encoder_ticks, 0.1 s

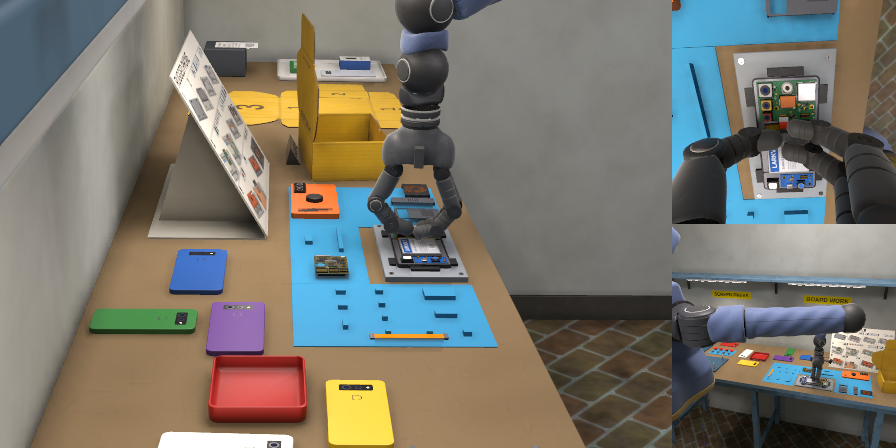R joints 93 53 -115 97 -67 -1 -56, 748 -420 28, 0 1 -100, -99 -17 0, 1, tips 0 -13 159, 15 13 160, -15 8 159. Torso joints 750. Base. Camera 514 1229 622, 20 -92 -33, -97 -22 3
3104,2650,740,3150,1284,2037,1408,1,0,-13,159,15,13,160,-15,8,159,750,0,0,2048

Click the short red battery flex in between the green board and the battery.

3100,2649,740,3146,1287,2036,1406,0,0,-10,156,15,8,158,-15,8,159,750,0,0,2048
